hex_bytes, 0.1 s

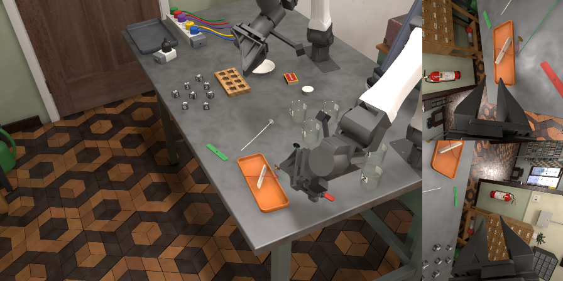R 42 593 985, -66 45 -60, -11 -85 -51, 30. L 118 717 739, -67 68 30, 71 71 -2, 27. Camera 828, -6 64 77, 100 9 0

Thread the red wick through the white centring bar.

done
